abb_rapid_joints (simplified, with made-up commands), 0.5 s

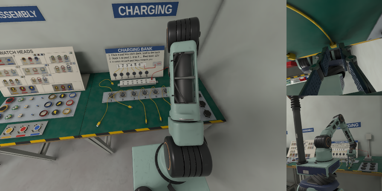R joints 4 51 -14 103 -3 75 -16, 286 -128 28, -77 0 -64, 0 -100 0, 26. Torso joints 322. Base. Camera -6 127 651, 60 -7 -79, -11 -99 0
MoveAbsJ [4.4,50.6,-13.7,103.1,-3.3,75.3,-15.6], v10, fine, tool0;
g_MoveTo 25.7;
Set_torso [322.4];
Set_base [0.0,0.0,0.0];

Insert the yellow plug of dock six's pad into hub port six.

MoveAbsJ [4.5,51.4,-13.5,103.0,-3.2,74.3,-15.6], v20, fine, tool0;
g_MoveTo 15.6;
Set_base [-0.1,0.1,0.0];
